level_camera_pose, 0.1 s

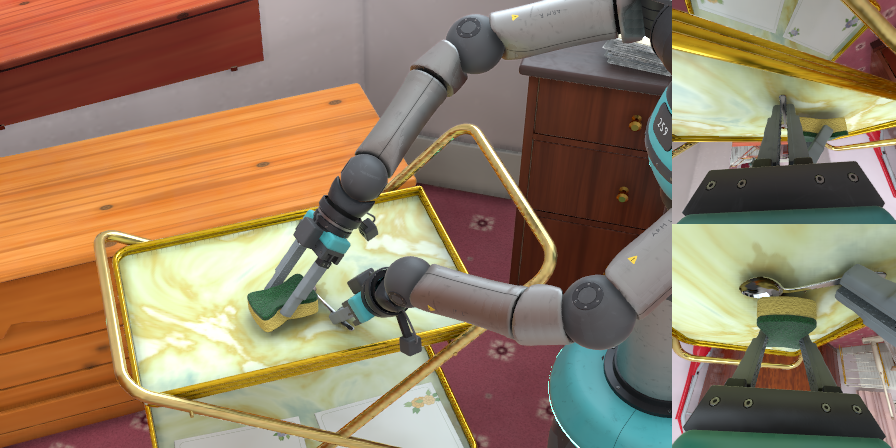R -125 1201 1196, -58 74 -34, 48 -2 -87, 44. L -34 1224 1181, -43 76 48, -75 0 -66, 7. Camera 1847, -2 66 75, 100 3 0
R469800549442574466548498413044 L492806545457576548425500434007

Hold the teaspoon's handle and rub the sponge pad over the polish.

R470802550442574466548498413042 L492806545462576553418500442000
